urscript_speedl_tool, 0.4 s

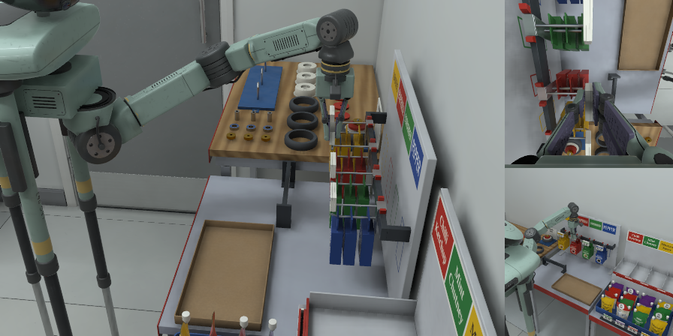R 189 602 1152, 3 100 -2, -99 3 12, 12. Base. Camera 918, 0 52 85, 100 0 0

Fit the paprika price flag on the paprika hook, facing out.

speedl(in_tool([0.000, -0.009, 0.006, 0.00, 0.00, 0.00]), a=5)
rq_move(236)
set_base([0.000, 0.000, 0.000])
